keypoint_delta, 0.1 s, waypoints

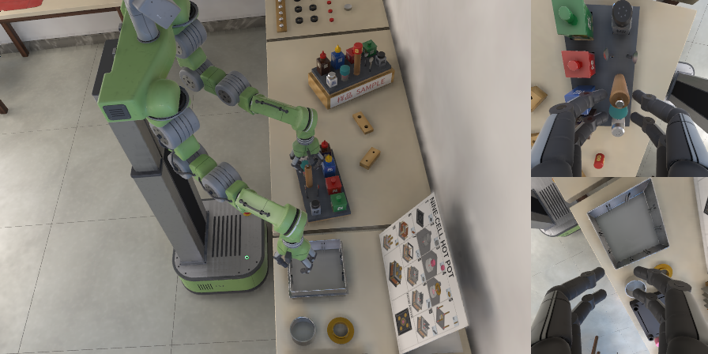R -62 1383 643, 0 100 0, 93 0 -38, 40, tips 19 -28 146, 18 28 147, -18 28 146, -18 -28 146. L -12 1474 1071, 0 100 0, -99 0 -16, 35, tips 19 25 147, 18 -25 146, -18 -24 147, -18 25 147. Base. Camera 1612, -9 82 57, 99 11 0

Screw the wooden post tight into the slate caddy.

R500500500497500502505500498t500500500i500500500m500500500r500501500 L488500494516500464484500536t500500500i500501500m500500500r500500500 B501499500
